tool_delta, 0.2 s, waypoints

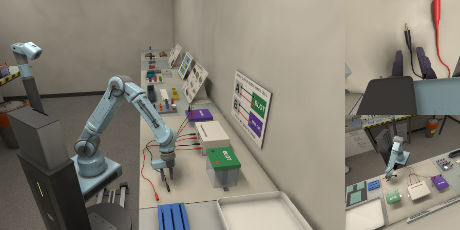R -25 702 793, 8 94 -33, -97 0 -23, 28. Base. Camera 749, -1 44 90, 100 2 0

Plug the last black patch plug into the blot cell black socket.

R506508523 B500500499
